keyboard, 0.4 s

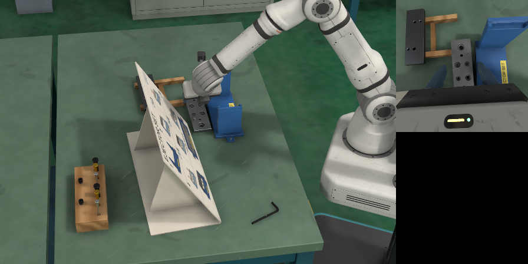R 12 1283 1634, -12 81 58, 98 0 21, 68. Base. Camera 2195, 1 66 75, 100 -1 0

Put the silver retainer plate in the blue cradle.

> a1 f4 k2
